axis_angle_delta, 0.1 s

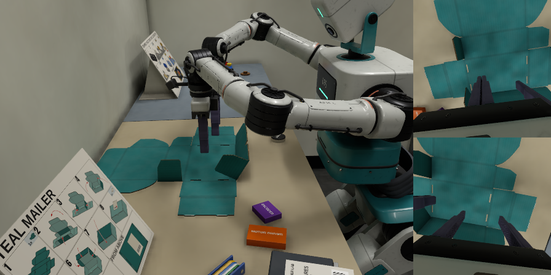R 471 -86 883, 1 7 -100, -1 -100 -7, 100. L 501 71 881, 0 0 -100, -2 -100 0, 1. Base. Camera 424 1029 1358, 7 -91 -42, -100 -5 -5

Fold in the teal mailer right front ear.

right position: -2.2 -4.3 2.0; rotation: 0.99 0.16 0.00 2.9; gripper: 6.0
left position: -0.4 -1.6 -4.1; gripper: 4.1
base: 0.0 0.0 0.0
